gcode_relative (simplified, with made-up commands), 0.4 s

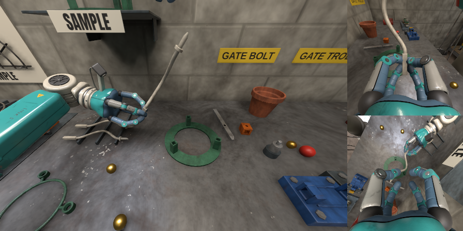R 405 42 376, 1 20 -98, 100 -7 0, 29, tips 0 -21 123, 21 0 123, 0 21 123, -21 0 123. L 408 100 147, -14 -97 -22, -70 -6 71, 8, tips 0 10 120, 12 0 121, 0 -12 121, -10 0 120. Base. Head 3 37. Camera 163 4 329, 80 4 -60, 5 -100 0

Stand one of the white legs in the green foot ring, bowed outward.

T1 G91 G1 X5.6 Y0.8 Z4.4 A0.0 B-0.5 C-0.2 S29.1
T2 G91 G1 X2.0 Y-1.2 Z0.6 A-1.5 B0.2 C0.0 S0.0
